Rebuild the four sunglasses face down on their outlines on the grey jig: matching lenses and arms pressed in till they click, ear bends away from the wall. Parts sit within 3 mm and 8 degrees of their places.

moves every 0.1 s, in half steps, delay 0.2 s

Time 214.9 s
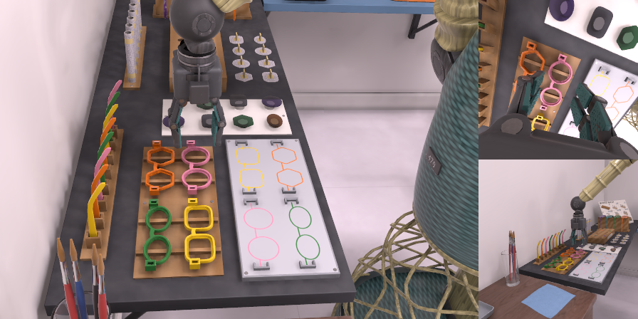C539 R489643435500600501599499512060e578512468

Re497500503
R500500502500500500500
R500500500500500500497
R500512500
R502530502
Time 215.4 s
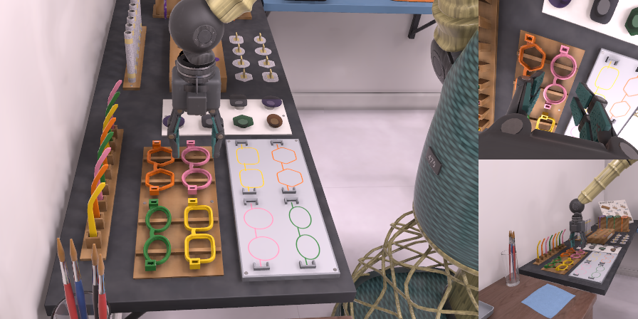C539 R489644433500600500600500509060e577512468

R502542502
R502538502
R502530502
R502524500
R500516500
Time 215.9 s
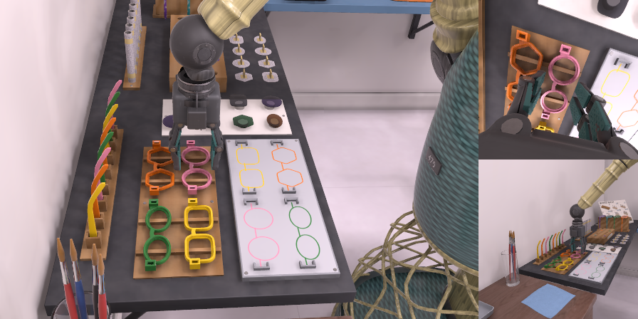C539 R489654434500600500600500510057e572515466

hold
R502500500
hold
R500500498500500500490
hold
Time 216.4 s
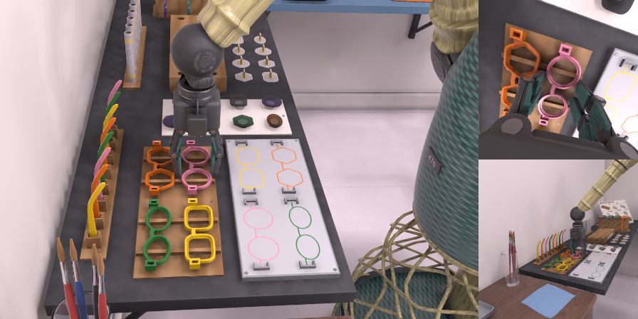C539 R490656434500600500600500510057e572516466

R500500500
hold
hold
R503482497
R506454491e526484510
R521450470e529482519
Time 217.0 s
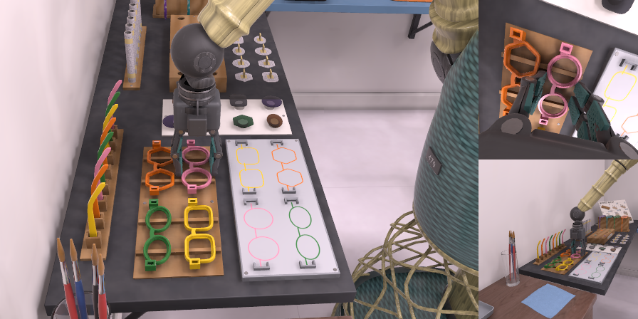C539 R490653434500600500600500510052e572515466

R544470442e522486511
R556490422e516490502
R560496415e507494504
R562500417e502500502
R561502419e494502507
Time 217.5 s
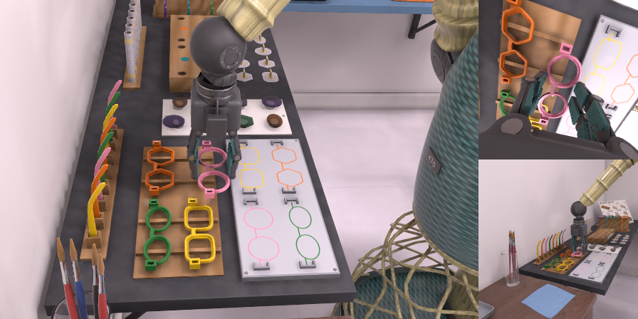C539 R501647418499600501600501510052e579512467

R560500417e488504508
R560500417e494506492
R550510431e488510489
R535522453e482512488
R518522475e486510491
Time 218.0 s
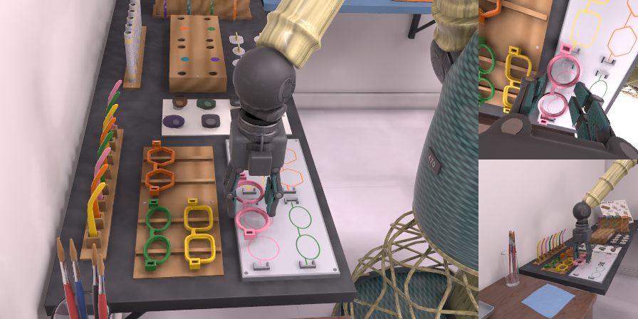C539 R517648397499600501600501510052e578513466

R506510491
hold
hold
R500502502
R500512500
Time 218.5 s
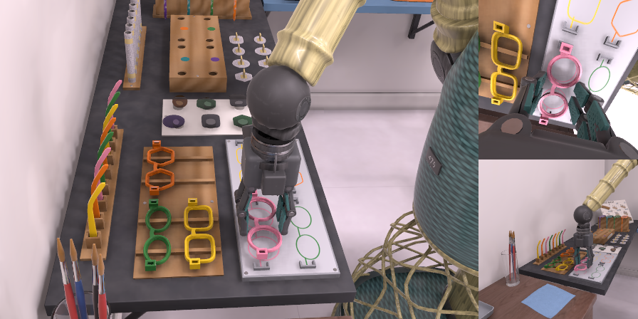C539 R519651394500600500600500510052e576514464

R500520500502498498500
R500522500
R500518500500500500500
R502510500
hold
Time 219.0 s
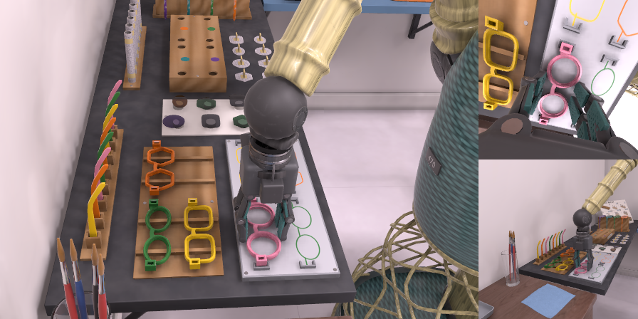C539 R519655394501600501599499510052e574516462

hold
R500500500500500498510
R500500500500500500506
R500500500500500500500
R500500500
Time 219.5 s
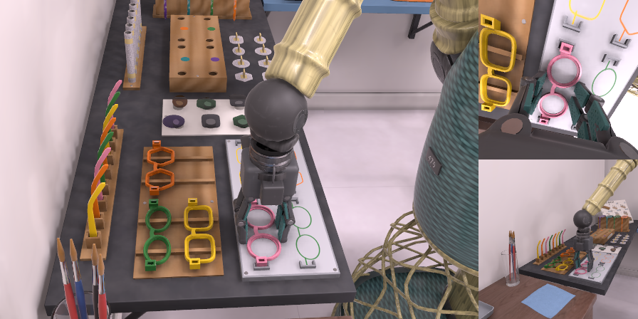C539 R519656394500600500599500510058e574516462

R498486500
R494460501
R474450498e501492523
R442462495e474508515
R415484493500500498497e454524502
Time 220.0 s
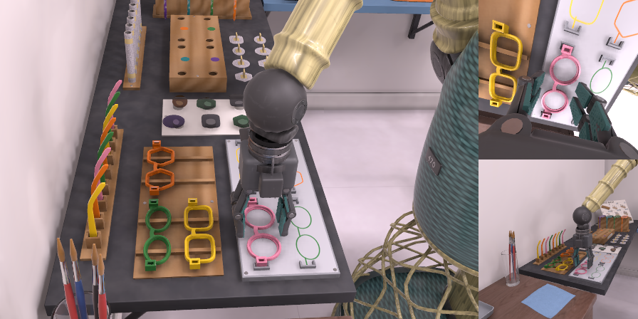C539 R517648394500600500599500510058e575514465

R406494491500500500497e448532494
R418498492e452532493
R438500494e464524494
R462500498e479516495
Re495506497
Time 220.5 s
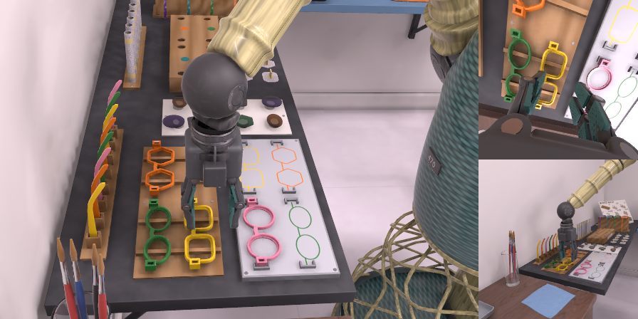C539 R495646392501600500599499510055e563522465

R498500500
hold
R500500500500502500500
hold
hold
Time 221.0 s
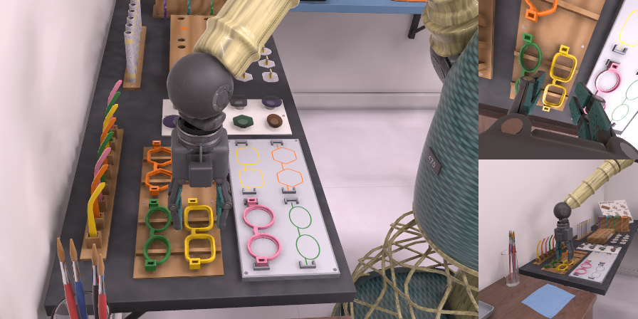C539 R493646391501600500600499509055e562522464

R502522500500500502503
R502544500500500502503
R502546500
R500532500
R500516502
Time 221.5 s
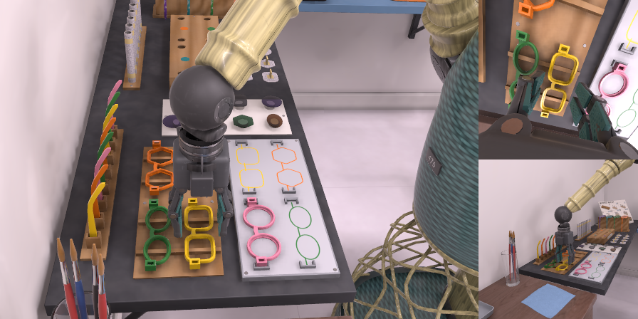C539 R494653392500600500600500509058e561524462

R500504500
hold
hold
R502500500500500500485
Re495500505
R500500500
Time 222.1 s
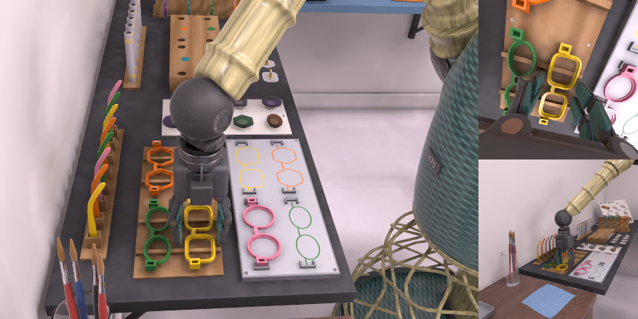C539 R494655392500600500600500509058e560525461

hold
R500496500
R503472505
R509448516
R522454546
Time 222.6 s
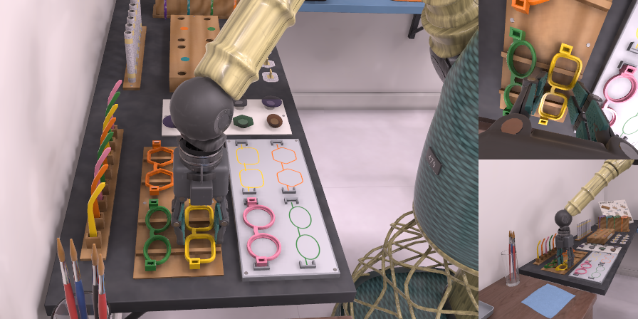C539 R494655392500600500600500509049e560524462

R537476574e532462560
R543492590e532464569
R545498594e533466565
R547500592e533468563
R545500592e535472561
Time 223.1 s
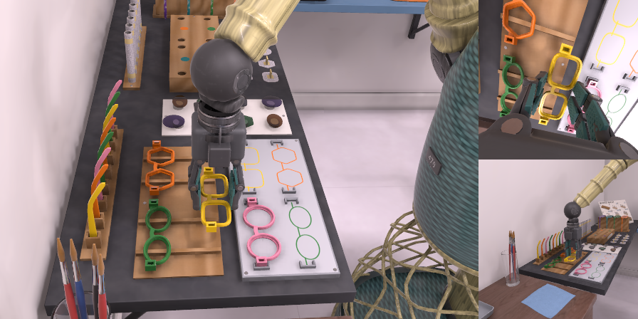C539 R502647409499600499600501509049e570514478

R545500594e537474562
R544502588e534478559
R534512567e520486539
R521522542e506496518
R508518518
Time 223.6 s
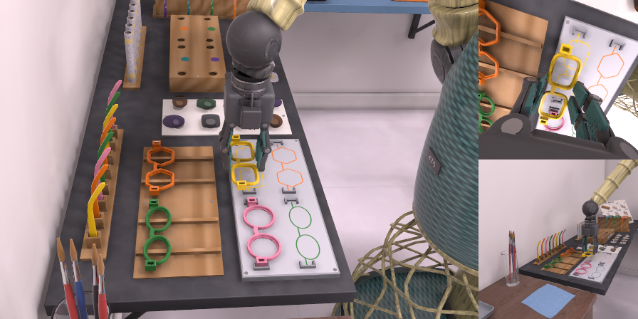C539 R514647433499600499600501509049e578507494

hold
hold
R500498500
R500502500
R498512500500498500500
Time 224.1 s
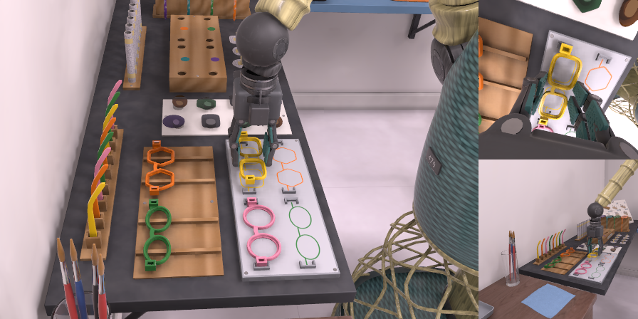C539 R515650437500600500600500509049e578507494

R498522500
R498522500500498500500
R500518502
hold
R500504500
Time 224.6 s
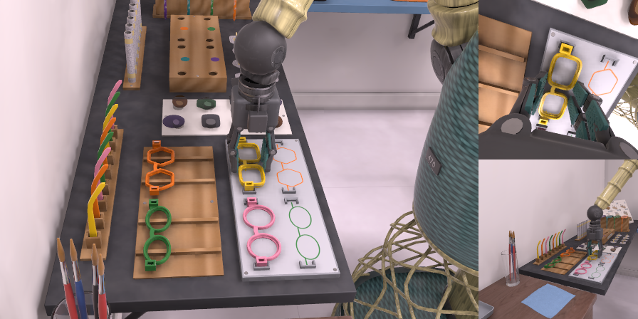C539 R515655437500600500599500511049e576509492

hold
hold
R500500500500500500510
R500500500500500500506
hold
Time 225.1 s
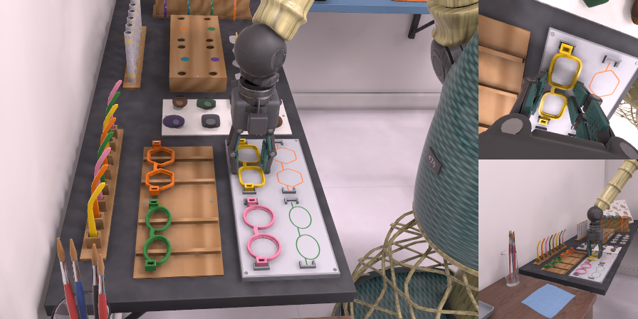C539 R515655437500600500599500511052e575509492

hold
R500494500
R494470499
R482446498e515492524
R448454494e488506518
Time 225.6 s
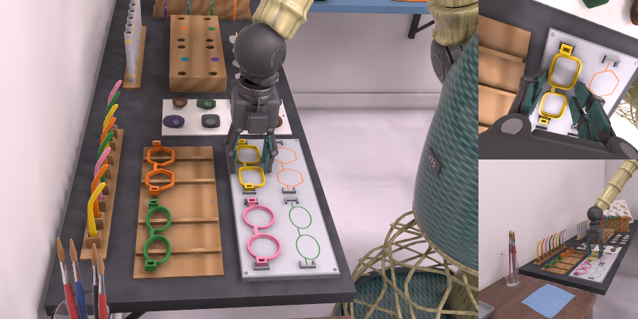C539 R515653437500600500599500511055e576508493

R412478491500500498504e453524500
R390496486e435536489
R390500488e433540487
R394500489502500502500e435540488
R398500489
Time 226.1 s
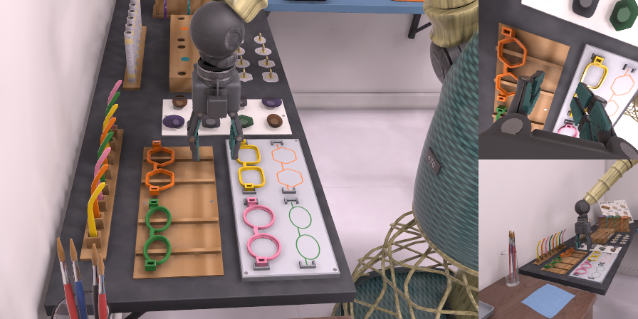C539 R492646434501600500599499511059e565515494

R416502489
R441500491
R470500495
hold
hold
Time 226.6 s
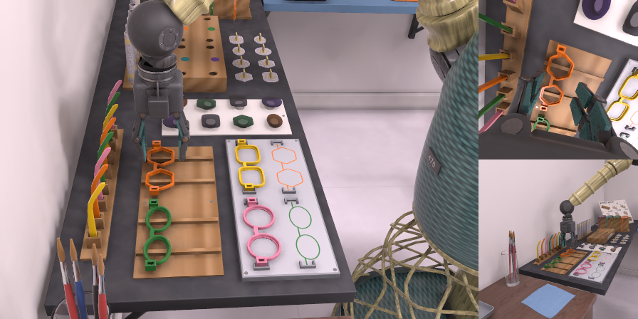C539 R472646432501600501599499511059e554523491

hold
R500522500
R500544500498502502500e480516500
R500546500
R500532500
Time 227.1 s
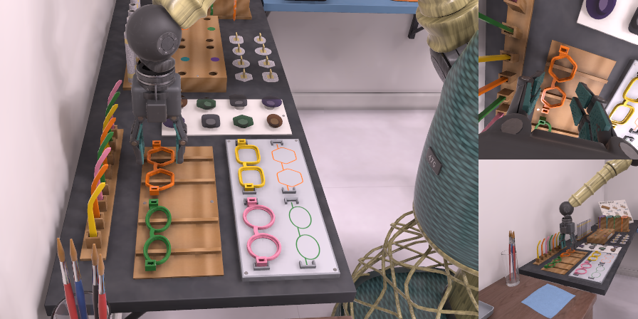C539 R472652432500600500600500510059e552524490

R502516498
R500506498
hold
hold
R500498500500500500487
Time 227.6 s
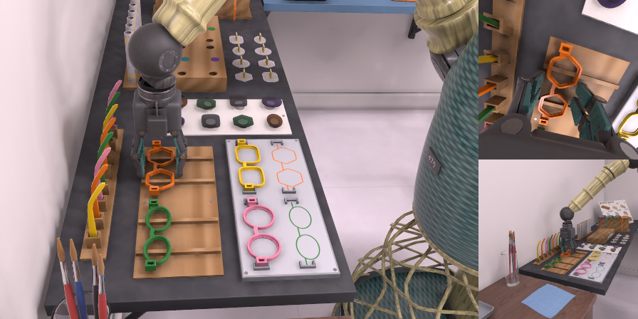C539 R472656432500600500600500510059e550526490

hold
hold
hold
R502496498
R506472499
R518448502
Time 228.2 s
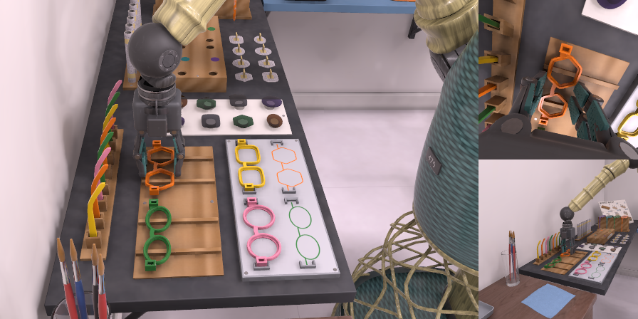C539 R472655432500600500600500510051e550525490

R552456506e545464518
R584478509e555460519
R598492510e560458514
R603496509e561462510
R603498509e559464509
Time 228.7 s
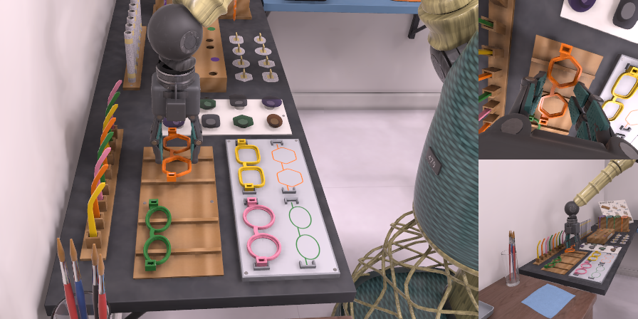C539 R486647434499600499600501510051e563516493

R605500509e561466510
R603500509e561468510
R603500509500502498500e561472510
R603500509e561474512
R598502510
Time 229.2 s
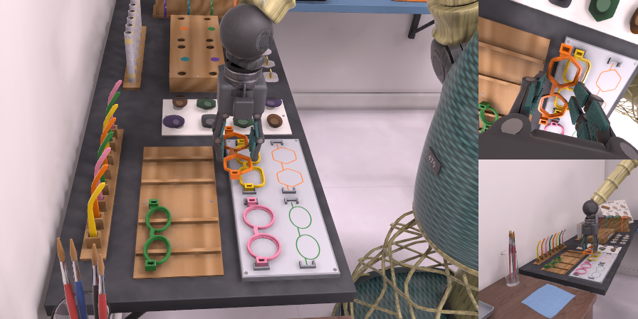C539 R514647437499600500600501510051e581506496

R574512508
R547522502
R520518500
hold
hold
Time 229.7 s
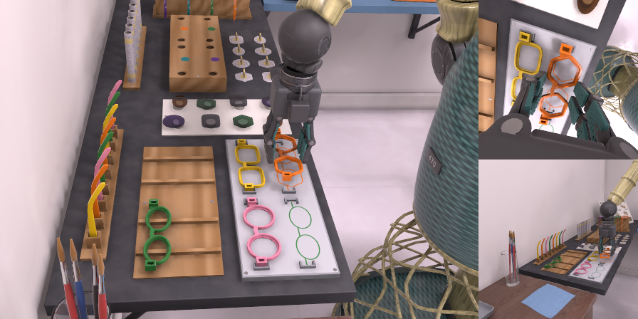C539 R534651438499600500600501509051e590503495

R500500500
R500502498
R500512500500498500500
R500522502
R498524502500498498500
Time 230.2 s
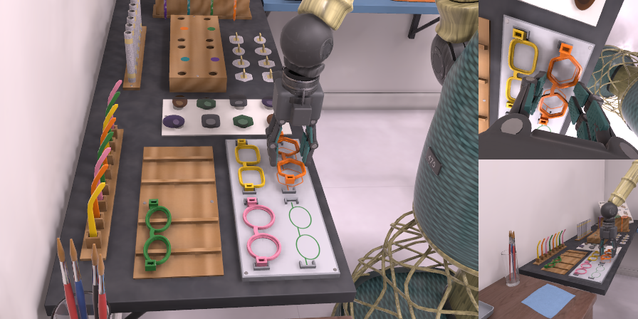C539 R534651439500600500600500509051e589503495

R500518500
hold
R500504498
hold
hold
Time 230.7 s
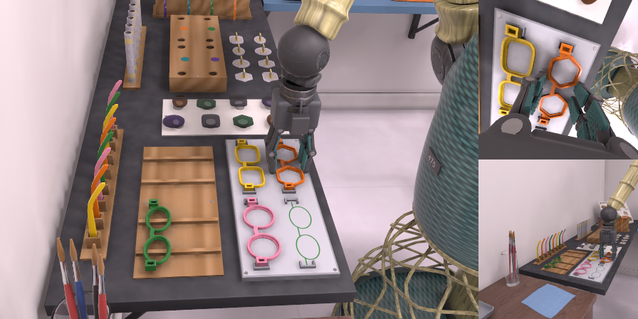C539 R534655439501600500599499511051e586504492

R500500500500500500510
R500500500500500500506
hold
hold
R498484498e505498513
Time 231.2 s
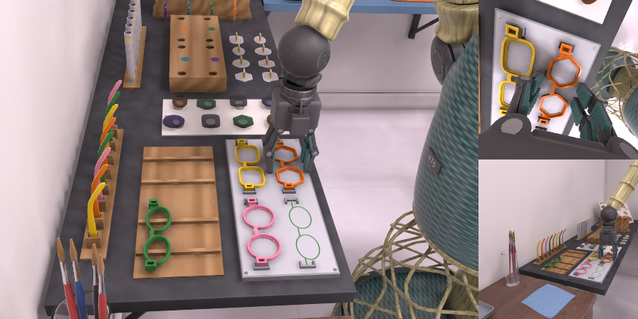C539 R534655439500600500599500510058e587504492

R495456495e521490527
R476448480e511494515
R446464455e479508485
R426488436500500500491e451522460
R419500431e441528452
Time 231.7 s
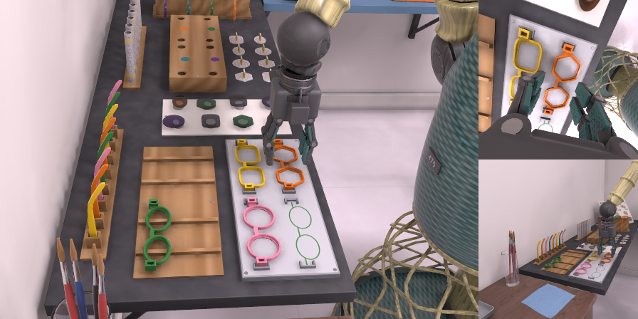C539 R528647434500600500599500510057e587504494

R421500431500500500500e442532450
R421500431e443534450
R419502431e445536451
R421502433e447538453
R421500433e449540454
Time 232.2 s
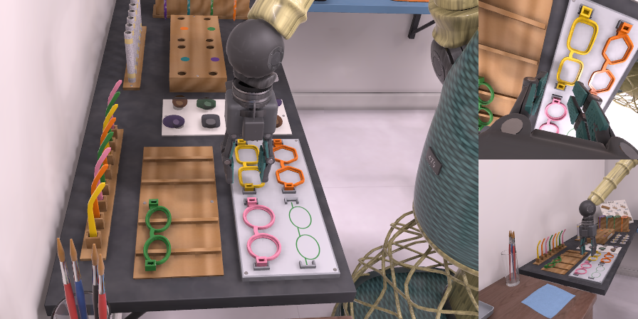C539 R508646417501600500599499510048e571513481

R419500431e449542452
R421502433e451544452
R423500433e451548452
R433500442e460544458
R448502456e470536469
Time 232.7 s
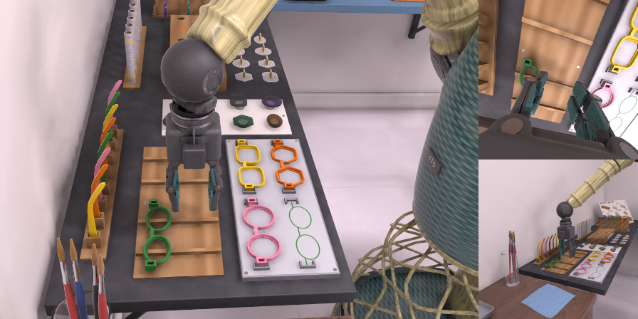C539 R486646398501600500599499510048e557525467

R469502475e482522482
R488500491e495506493
hold
hold
hold
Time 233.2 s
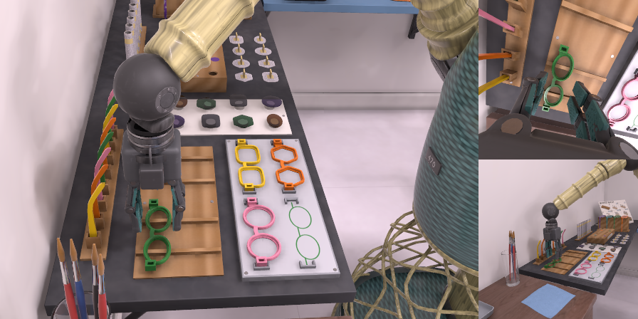C539 R477647390501600500599499510048e552531462

R500520502
R500540502500502502500
R500544500
R500532500e489512495
R500516502e492508500
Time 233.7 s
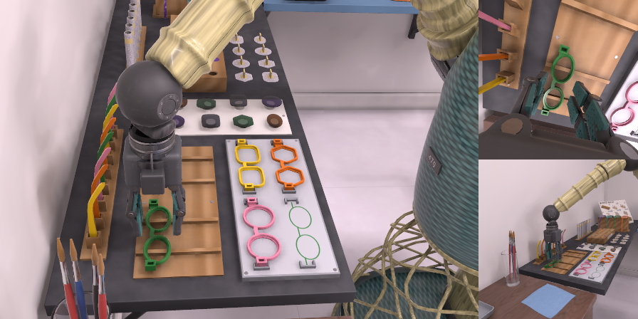C539 R477652390500600500600500509048e551532461

Re498502502
hold
hold
R500500500500500500487
hold
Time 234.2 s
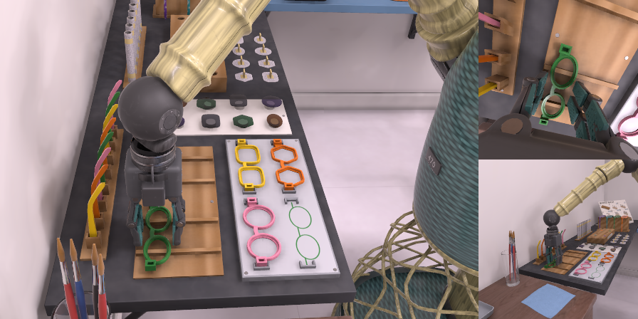C539 R477655390500600500600500509048e550533461

hold
hold
R502494498
R506470499
R518450502
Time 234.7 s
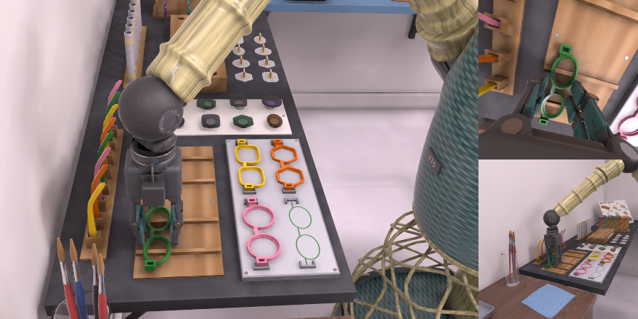C539 R477655390500600500600500509041e550533461

R550456505e539460517
R585478507e550454515
R601492508e559454509
R603496507e560458507
R603500509e558460507
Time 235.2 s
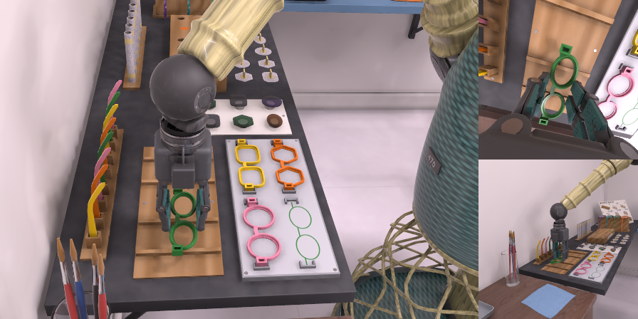C539 R493647392499600500600501510041e562522464

R603500509e558462507
R603500509e558466507
R605500507e560468507
R603500507e558472507
R597502507e554474506
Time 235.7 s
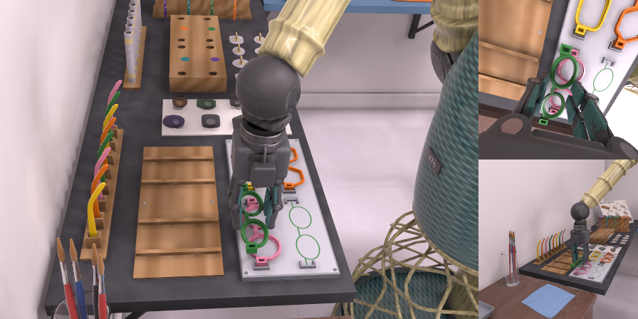C539 R524647394499600500600501510041e579512466

R574514506e535486500
R546522504e513496495
R520518500e501502496
Re498502498
hold
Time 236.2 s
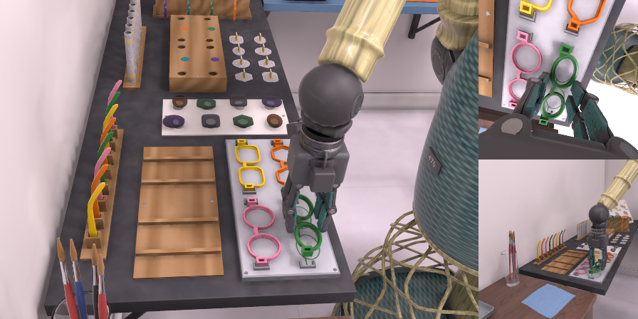C539 R538650396499600500600501510041e588508465

hold
R500512500
R500522502
R500522502
R500518500500498500500
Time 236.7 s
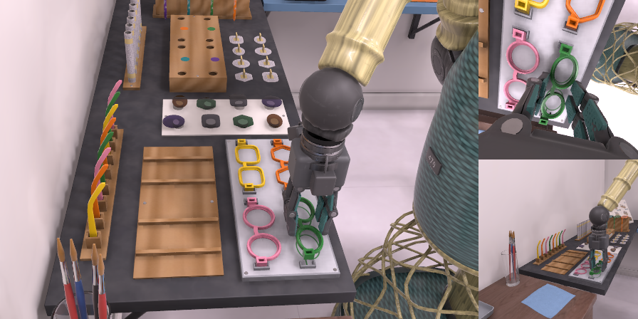C539 R538653396500600500600500510041e587509464

hold
hold
hold
R500500500500500500510
R500500500500500500506
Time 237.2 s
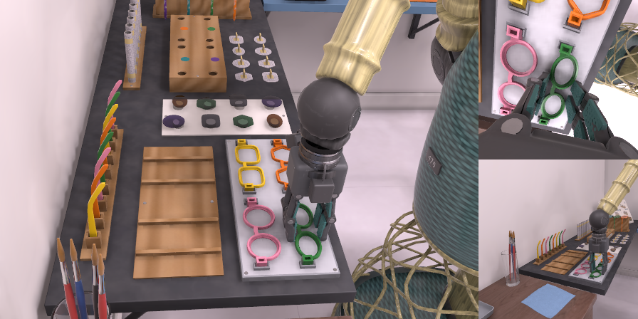C539 R538655396500600500599500510041e586510463

hold
hold
R500494500
R498468508e509488525
R498446520e519480545
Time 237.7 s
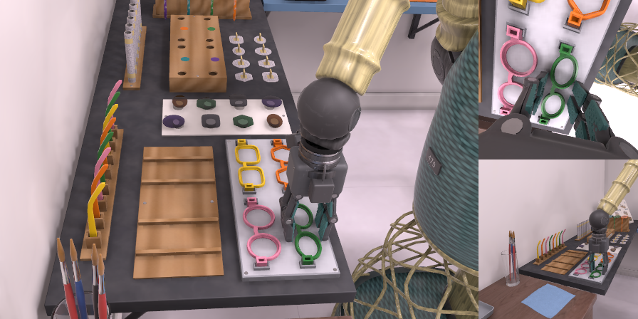C539 R538655396500600500599500510047e586510463

R496456556e517478563
R492482592500500500495e508480574
R490498610e503484577
R491502613e504488575
R491504613502500498500e506490575
